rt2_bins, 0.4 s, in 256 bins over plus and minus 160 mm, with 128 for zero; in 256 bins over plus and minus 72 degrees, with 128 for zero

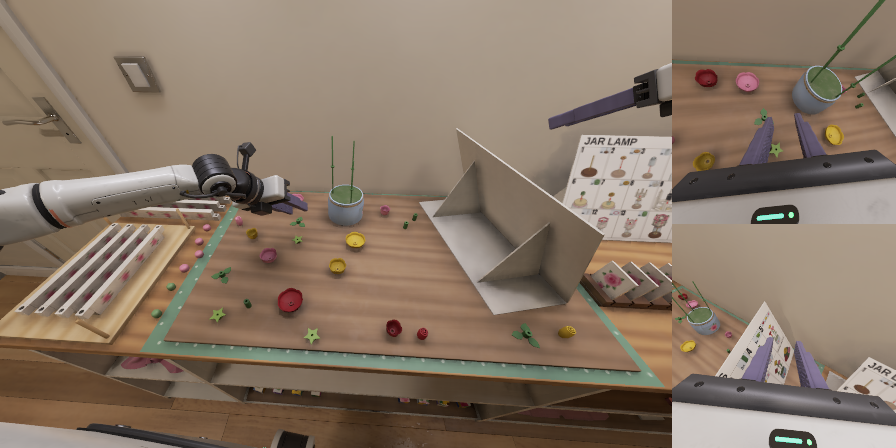R 709 -392 350, 66 38 -64, 50 -87 0, 40. L 620 197 110, 59 -33 -74, -3 -92 39, 40. Base. Camera 151 12 519, 71 11 -69, 15 -99 0

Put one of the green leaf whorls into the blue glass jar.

0 128 128 128 128 128 128 175 145 138 131 153 118 117 176 128 128 128
